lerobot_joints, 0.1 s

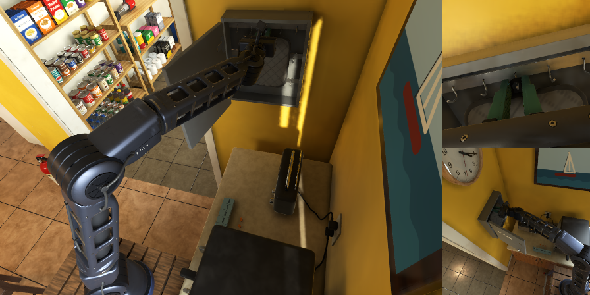R joints 52 18 26 84 -80 -26 -111, 951 -449 596, 100 -1 -2, -1 -100 1, 17. Camera 101 -623 1031, 57 28 -77, 31 -94 -12
{"j1.pos": 52.0, "j2.pos": 17.6, "j3.pos": 26.4, "j4.pos": 84.2, "j5.pos": -79.6, "j6.pos": -26.0, "j7.pos": -111.0, "grip.pos": 16}

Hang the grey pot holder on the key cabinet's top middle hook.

{"j1.pos": 51.7, "j2.pos": 18.4, "j3.pos": 26.4, "j4.pos": 83.8, "j5.pos": -79.2, "j6.pos": -26.1, "j7.pos": -111.8, "grip.pos": 1}
